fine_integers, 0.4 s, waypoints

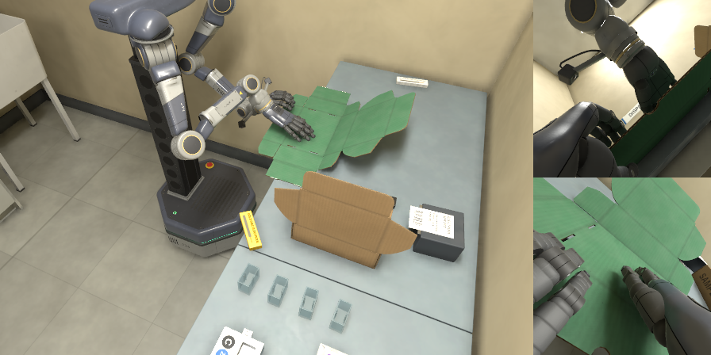R 453 -42 850, 15 0 -99, 99 1 15, 32, tips 55 104 75, 28 144 94, 4 157 97, -18 146 96, -39 121 88. L 426 55 882, 99 -6 -11, -9 22 -97, 36, tips 15 -21 124, 21 -72 125, 4 -72 125, -12 -73 122, -28 -75 109. Base. Camera 799 -1036 1783, -26 61 -74, 92 39 0
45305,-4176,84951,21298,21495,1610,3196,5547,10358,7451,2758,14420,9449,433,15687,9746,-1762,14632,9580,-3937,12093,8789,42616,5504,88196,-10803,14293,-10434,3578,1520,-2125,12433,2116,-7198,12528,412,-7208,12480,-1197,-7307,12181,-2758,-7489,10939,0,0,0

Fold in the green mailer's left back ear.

44932,-4253,83889,21661,21870,895,1657,5549,10354,7453,2643,14065,9948,480,13931,11516,-1758,13773,10418,-3939,11998,8783,41473,11343,88157,-10807,14307,-10422,3559,1521,-2193,12426,2113,-7218,12532,408,-7216,12476,-1195,-7328,12185,-2760,-7518,10938,3,0,0
